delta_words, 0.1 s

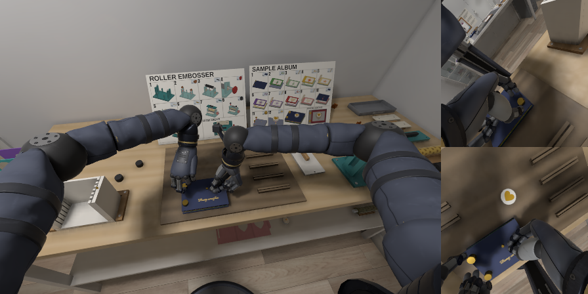R -22 527 317, -63 70 -35, 61 72 34, 0, tips 16 43 124, 24 52 125, 5 46 122, -10 41 60, -21 40 55. L -126 508 331, 0 100 1, 20 -1 98, 32, tips 17 -23 124, 24 -71 126, 5 -70 125, -10 -41 60, -21 -39 54. Base. Head -10 46. Camera 575, 0 72 70, 100 0 0

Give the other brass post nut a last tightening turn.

R down 3 tipaway 0t500503498i499498499m501505503r500500500l500500500 L up 2 away 1 tipaway 0 open 1t499500500i500500500m500499500r500501503l500500502 B500500500
